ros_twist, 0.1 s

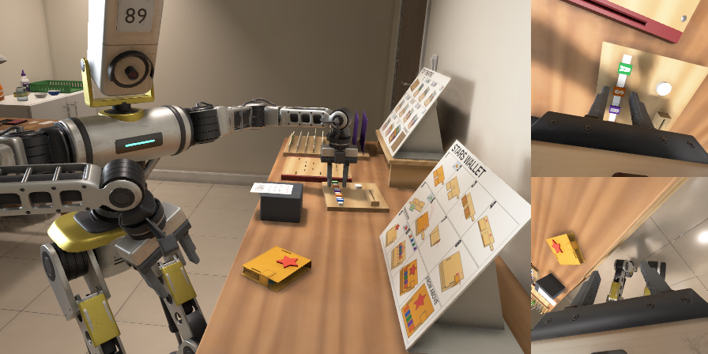R 412 -115 96, -4 42 -91, 7 -90 -42, 70. L 226 617 37, 0 0 -100, 75 66 0, 36. Base. Camera 990 -481 505, -67 67 -32, 71 71 1

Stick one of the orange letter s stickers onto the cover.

right_twist: {linear: {x: 0.000, y: 0.000, z: 0.000}, angular: {x: 0.00, y: 0.00, z: 0.00}}
right_gripper: {position: 0.070}
left_twist: {linear: {x: 0.000, y: 0.000, z: 0.000}, angular: {x: 0.00, y: 0.00, z: 0.00}}
left_gripper: {position: 0.010}
cmd_vel: {linear: {x: 0.000, y: 0.000}, angular: {z: 0.00}}
